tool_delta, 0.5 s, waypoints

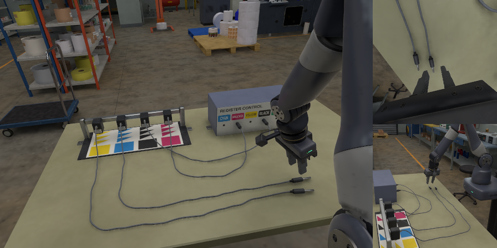R 301 483 532, 30 95 10, -31 0 95, 32. Base. Camera 545, -3 52 85, 100 5 0

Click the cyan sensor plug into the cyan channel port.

R506494513506500517500 B500500500
